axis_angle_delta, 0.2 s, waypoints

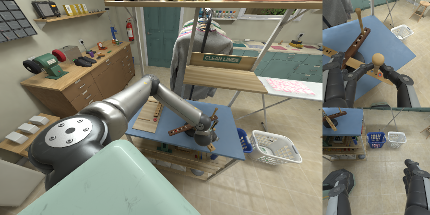R 308 -574 1181, 63 27 -73, 49 -86 11, 126, tips 0 -75 145, 23 74 147, 0 74 147, -23 74 147. L 590 59 1012, 74 -7 -67, -11 -99 -2, 8, tips 0 15 144, 23 -80 145, 0 -11 146, -23 -78 145. Base. Head 42 46. Camera 113 51 1615, 52 47 -72, 67 -74 0

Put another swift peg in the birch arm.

right position: 0.0 0.0 0.0; rotation: -0.76 -0.65 -0.02 0.1
left position: -0.6 -0.8 -0.2; gripper: 0.0; thumb: 0.0 -1.5 -0.7; index: 0.0 0.0 0.0; middle: 0.0 2.3 -1.2; ring: 0.0 0.0 0.0
base: 0.0 0.0 0.0
head: -0.1 0.0
